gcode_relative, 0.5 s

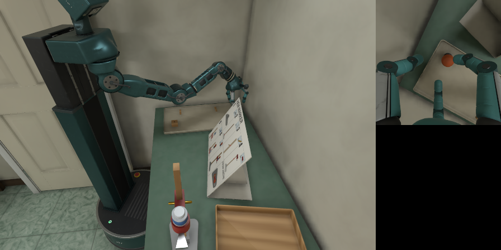R 608 381 881, 22 -3 -98, -92 -34 -19, 65, tips 0 -41 152, 35 20 152, -35 20 152. Base. Camera 624 -687 1517, -23 76 -61, 96 26 -4

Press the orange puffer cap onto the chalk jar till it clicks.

G91 G1 X-21.6 Y-3.8 Z-47.5 A-2.0 B2.6 C0.2 S65.0
